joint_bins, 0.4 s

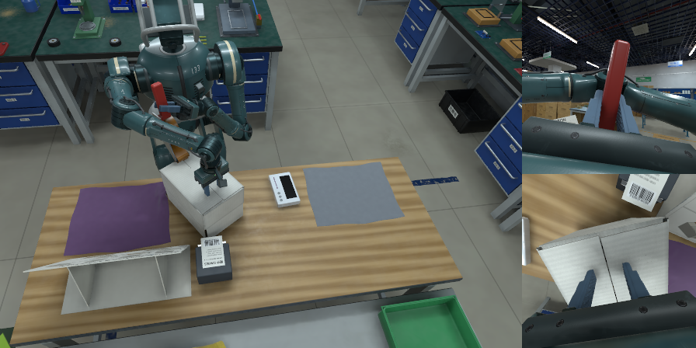R joints 108 1 -110 55 116 -86 -153, 555 -5 206, -1 -1 -100, 38 -93 1, 44. L joints 24 2 -42 136 -140 31 -14, 315 -108 410, 26 -85 45, -91 -37 -17, 22. Torso joints 371. Base. Camera 1231 -137 1167, -56 26 -79, 36 93 5

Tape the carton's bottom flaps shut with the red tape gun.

128 128 128 128 128 128 128 103 131 131 130 126 133 126 127 0 128 128 128 128
